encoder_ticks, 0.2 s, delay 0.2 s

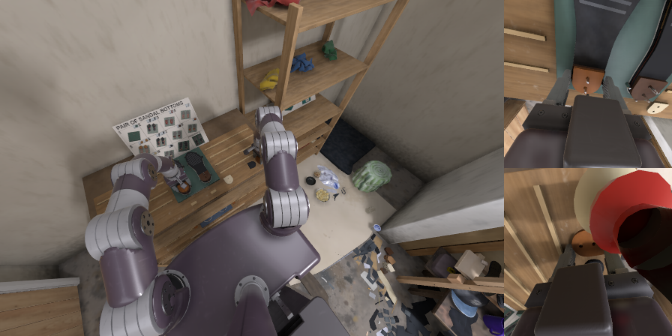R joints 29 71 22 64 1 23 55, 453 -395 25, 0 0 -100, -99 -10 0, 53. L joints -16 66 27 54 -1 34 17, 522 68 65, -1 0 -100, 1 -100 0, 62. Torso joints 849. Base. Camera -2 -25 910, 41 -29 -86, -56 -83 1
2373,2858,2296,2777,2056,2309,2673,53,1869,2797,2351,2665,2037,2432,2244,62,849,0,0,2048

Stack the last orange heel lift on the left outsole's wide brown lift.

2366,2824,2303,2804,2054,2308,2651,44,1876,2750,2363,2700,2038,2431,2230,62,849,0,0,2048
